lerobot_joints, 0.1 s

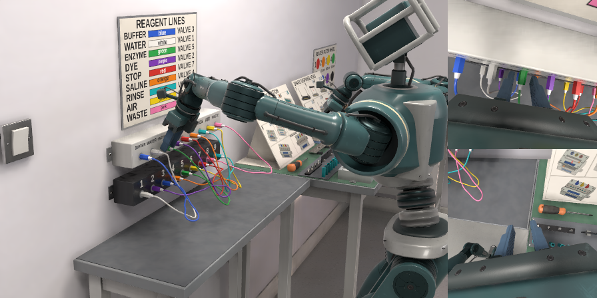R joints 86 108 -79 130 94 -60 3, 367 -396 1042, 53 19 -82, 34 -94 0, 31. L joints 111 32 -108 80 87 -67 50, 633 176 1079, 48 -1 -88, -1 -100 0, 30. Torso joints 403. Base. Camera -234 1564 1516, 43 -86 -26, -90 -45 1
{"right_j1.pos": 86.3, "right_j2.pos": 108.3, "right_j3.pos": -79.3, "right_j4.pos": 130.1, "right_j5.pos": 93.7, "right_j6.pos": -60.2, "right_j7.pos": 2.9, "right_grip.pos": 28, "left_j1.pos": 111.2, "left_j2.pos": 32.0, "left_j3.pos": -108.2, "left_j4.pos": 80.4, "left_j5.pos": 87.3, "left_j6.pos": -66.7, "left_j7.pos": 49.6, "left_grip.pos": 28, "t1.pos": 402.9, "forward.pos": 0.0, "left.pos": 0.0, "turn_left.pos": 0.0}

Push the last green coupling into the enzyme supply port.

{"right_j1.pos": 86.3, "right_j2.pos": 108.3, "right_j3.pos": -79.3, "right_j4.pos": 130.1, "right_j5.pos": 93.7, "right_j6.pos": -60.2, "right_j7.pos": 2.9, "right_grip.pos": 28, "left_j1.pos": 112.1, "left_j2.pos": 32.9, "left_j3.pos": -107.8, "left_j4.pos": 82.1, "left_j5.pos": 87.6, "left_j6.pos": -67.7, "left_j7.pos": 50.1, "left_grip.pos": 28, "t1.pos": 402.9, "forward.pos": 0.0, "left.pos": 0.0, "turn_left.pos": 0.0}
